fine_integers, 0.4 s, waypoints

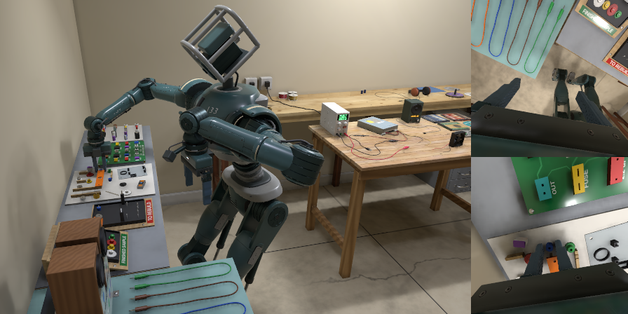R 433 -436 23, 1 0 -100, -97 26 -1, 24. L 283 289 232, 0 0 -100, 0 -100 0, 110. Base. Camera 647 1144 755, -45 -79 -41, -87 49 0
43299,-43581,2284,-19105,24888,-80,2355,28345,28877,23231,31402,9,-74,11000,0,0,0

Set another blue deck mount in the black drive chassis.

43292,-43582,2307,-19107,24866,-83,955,28369,28853,23251,31401,10,-74,11000,-14,8,-1
